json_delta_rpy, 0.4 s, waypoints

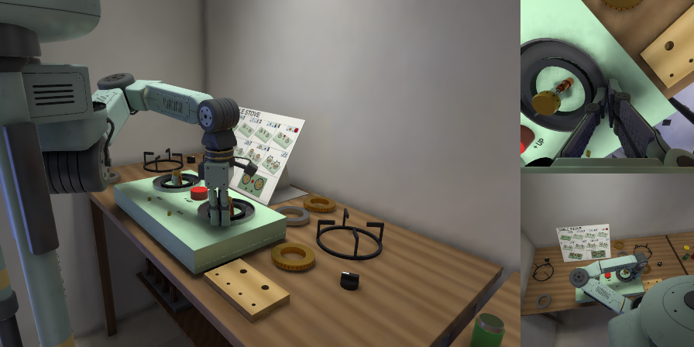R 490 -118 87, 2 1 -100, -84 -54 -2, 2. Base. Camera -51 -640 445, 76 57 -31, 61 -79 3

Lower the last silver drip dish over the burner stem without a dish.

{"arm": {"position": {"x": 0.2, "y": 0.1, "z": 0.1}, "rotation": {"roll": 0.2, "pitch": -0.4, "yaw": 0.0}, "grip": 0.15}}
